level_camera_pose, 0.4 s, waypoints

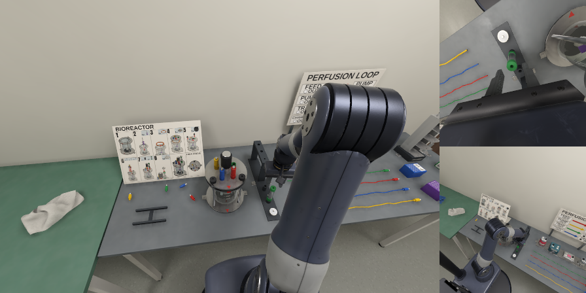R 230 616 418, 0 100 0, -100 0 5, 42. Base. Head -7 44. Camera 763, 0 69 72, 100 0 0
R557654355500600500400500505042 B500500500 E500500

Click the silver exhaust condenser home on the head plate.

R558665354500600499400500505042
